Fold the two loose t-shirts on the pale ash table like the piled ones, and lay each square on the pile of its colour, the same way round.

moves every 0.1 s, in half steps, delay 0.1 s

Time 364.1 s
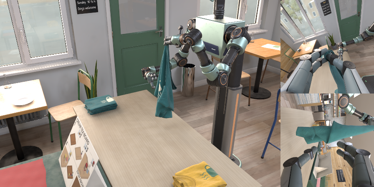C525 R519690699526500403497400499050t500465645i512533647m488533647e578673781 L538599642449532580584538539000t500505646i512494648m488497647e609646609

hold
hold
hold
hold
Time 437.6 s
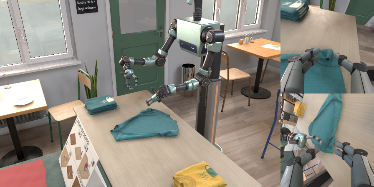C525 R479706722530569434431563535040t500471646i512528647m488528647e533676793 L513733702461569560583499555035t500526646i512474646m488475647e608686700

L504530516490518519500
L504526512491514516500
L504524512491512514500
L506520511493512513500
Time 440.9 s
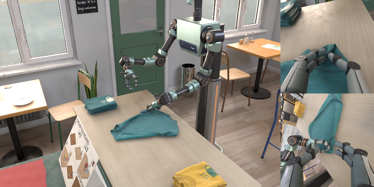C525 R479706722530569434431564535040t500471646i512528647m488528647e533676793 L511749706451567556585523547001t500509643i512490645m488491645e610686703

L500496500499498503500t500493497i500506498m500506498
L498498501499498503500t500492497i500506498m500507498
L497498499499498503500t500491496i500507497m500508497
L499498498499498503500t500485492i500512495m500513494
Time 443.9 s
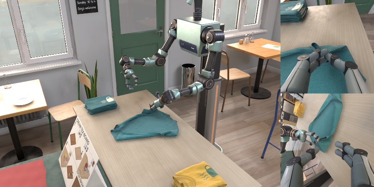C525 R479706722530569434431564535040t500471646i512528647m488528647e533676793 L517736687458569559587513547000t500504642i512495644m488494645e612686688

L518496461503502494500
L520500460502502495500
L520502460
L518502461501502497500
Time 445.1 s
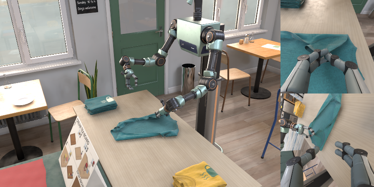C525 R479706722530569434431563535040t500471646i512528647m488528647e533676793 L527739663468571563590503543000t500504642i512495644m488494645e612681668

L512506476501500497500
L513506477
L510506481501502497500
L509506484501502497500
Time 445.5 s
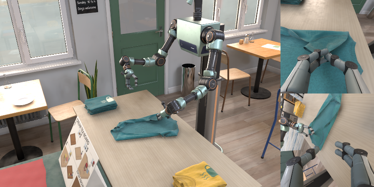C525 R479706722530569434431563535040t500471646i512528647m488528647e533676793 L529741658469571564590501543000t500504642i512495644m488494645e611679665

hold
L504498498
hold
hold
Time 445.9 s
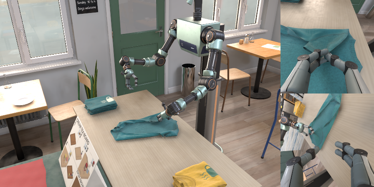C525 R479706722530569434431563535040t500471646i512528647m488528647e533676793 L530741656470571564590500543000t500504642i512495644m488494645e610678664

hold
L503502496
L505506493
L507508487
L509508486
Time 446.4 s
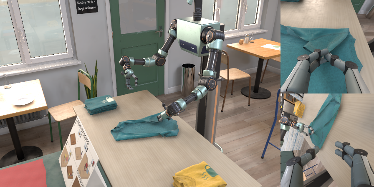C525 R479706722530569434431563535040t500471646i512528647m488528647e533676793 L530743655470571564591500542000t500504642i512495644m488494645e609678663

L509510486
L507512487
L505514488
L506514490
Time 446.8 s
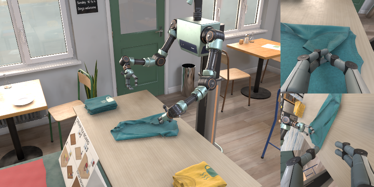C525 R479706722530569434431563535040t500471646i512528647m488528647e533676793 L532745652470571564590500543000t500504642i512495644m488494645e608676662

L505512493
L504510495t500484491
Lt500490495i500508497m500510496
Lt500502500i500498500m500500499
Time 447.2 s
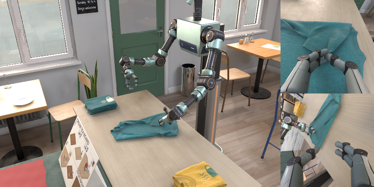C525 R479706722530569434431563535040t500471646i512528647m488528647e533676793 L532748651470571564591500543000t500504642i512495644m488494645e606676661

Lt500514503i500488502m500489502
L504496503t500511503i500491502m500492502
L505494502t500519503i500484502m500484502
L508492498t500506501i500494501m500495501
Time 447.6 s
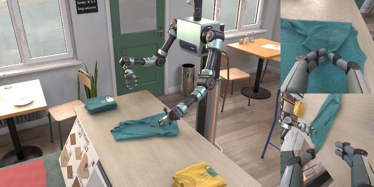C525 R479706722530569434431563535040t500471646i512528647m488528647e533676793 L532748651470571564590500543011t500514645i512487646m488486646e607676661

L509484495t500511500i500489500m500489500
L510476493t500502500i500497500m500497500
L510470488t500509500i500491500m500491500
L509466486t500503500i500497500m500497500
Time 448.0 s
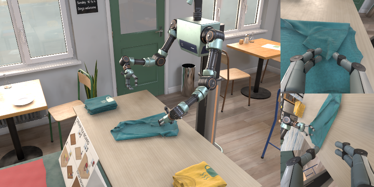C525 R479706722530569434431563535040t500471646i512528647m488528647e533676793 L534745650470571564590500543030t500524646i512477647m488477647e609676660

L510458481t500507500i500492500m500492500
L514452479497500499500t500503500i500497500m500497500
L516448475488500495500t500505500i500495500m500495500
L519448472479500491500
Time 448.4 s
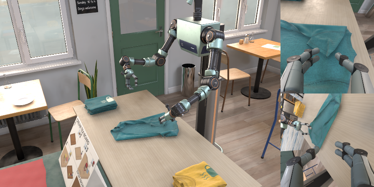C525 R479706722530569434431564535040t500471646i512528647m488528647e533676793 L536736645470572562590500543042t500530646i512471647m488471647e615675657

L521452471477500490500t500503500i500497500m500497500
L522456473478500489500i500498500
L521462475481500490500i500498500
L516468478485500492500t500501500
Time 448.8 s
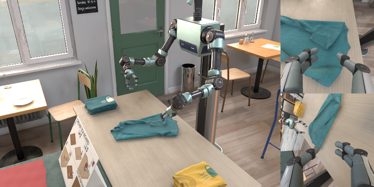C525 R479706722530569434431563535040t500471646i512528647m488528647e533676793 L540727638476583550590500543048t500533646i512468647m488468647e620674654

L510482488491500496500
hold
hold
hold
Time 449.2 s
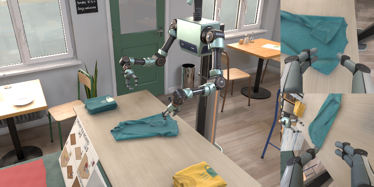C525 R479706722530569434431563535040t500471646i512528647m488528647e533676793 L542724636479587545590500543049t500534646i512467647m488468647e621674653

L502504499497502499500t500495500i500505500m500505500
L503510494492504497500
L504514491487504498500t500495500i500505500
L506516490485504497500t500496499m500503499
L506520490485506497500t500492498i500506499m500506498
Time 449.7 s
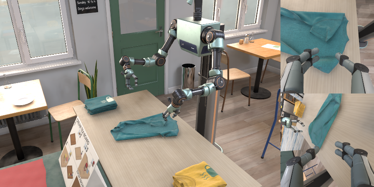C525 R479706722530569434431563535040t500471646i512528647m488528647e533676793 L542727634481590540591501541040t500529646i512472647m488472647e620674654

L507522487484506495500t500499500i500501500m500501500
L507522487481508494500m500499500
L507522487479508495500
L506524486479508495500t500502500
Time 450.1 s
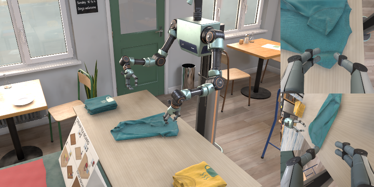C525 R479706722530569434431563535040t500471646i512528647m488528647e533676793 L544732631486594530593503536036t500527645i512474647m488474646e619676657

L508526485479506495500
L509526486482506496500
L509524486482508496500
L508522485481508494500
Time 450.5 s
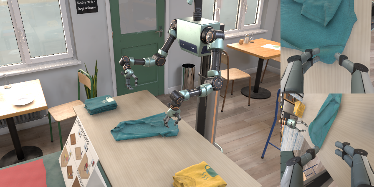C525 R479706722530569434431563535040t500471646i512528647m488528647e533676793 L545738627490598517595504531038t500528645i512473647m488473646e618677660

L507522487481506494500
L505520488482506496500
L506518490485506497500
L506516490487504498500
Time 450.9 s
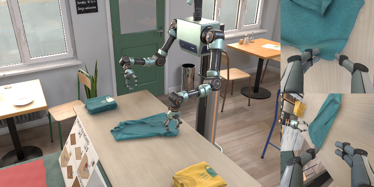C525 R479706722530569434431563535040t500471646i512528647m488528647e533676793 L546743624494600505597504525038t500528645i512473647m488473646e617679663

L505516493490504498500
L504522495493502499500
L503530501
L501524502
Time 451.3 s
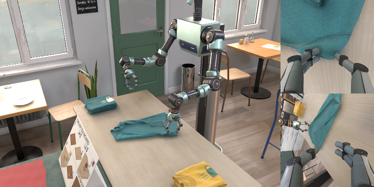C525 R479706722530569434431563535040t500471646i512528647m488528647e533676793 L547747622495600499597505523038t500528645i512473647m488473646e617680665

L501514502
L500506500
hold
L503502501
